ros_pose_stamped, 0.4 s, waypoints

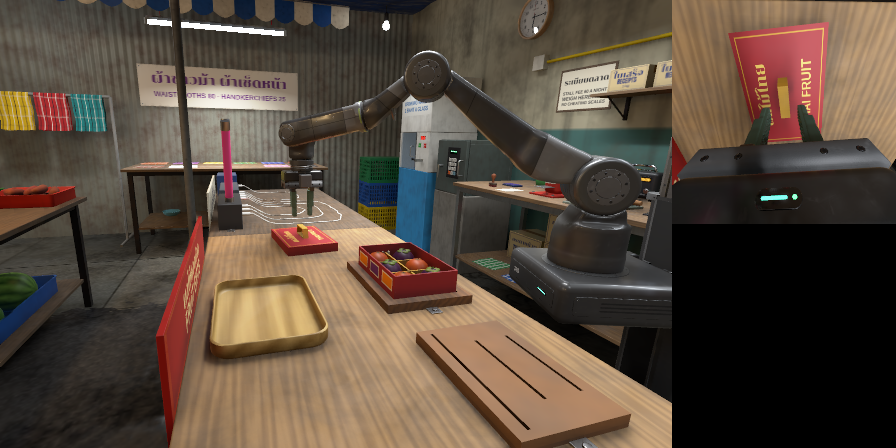R 738 -228 97, 0 0 -100, -90 -44 0, 36. Base. Camera 569 815 316, 6 -97 -24, -100 -7 1
pose: {position: {x: 0.7380, y: -0.2284, z: 0.0973}, orientation: {x: -0.847, y: 0.531, z: 0.002, w: 0.001}}
gripper: {position: 0.0359}
base: {forward: 0.0000, left: 0.0000, turn_left: 0.000}

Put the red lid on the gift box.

pose: {position: {x: 0.7372, y: -0.2285, z: 0.0435}, orientation: {x: -0.847, y: 0.532, z: 0.002, w: 0.000}}
base: {forward: -0.0001, left: 0.0001, turn_left: 0.000}
